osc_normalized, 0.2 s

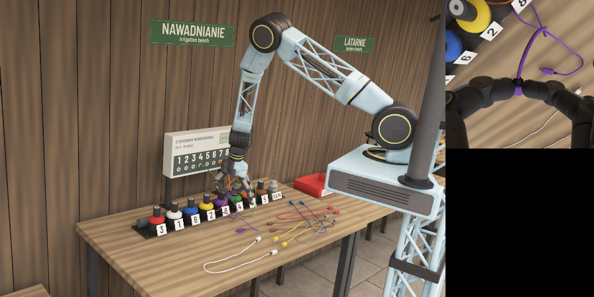R 693 -79 172, 16 -12 -98, -85 -53 -8, 7, tips 0 -18 157, 30 98 176, 0 13 159, -30 99 175. Camera -219 1374 868, 53 -80 -28, -82 -57 8

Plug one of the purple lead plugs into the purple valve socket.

[0.188, -0.223, 0.063, -0.334, -0.170, 0.012, 1.00, 0.000, 0.000, 0.000, 0.000, 0.000, 0.000, 0.000, 0.000, 0.000, 0.000, 0.000, 0.000]
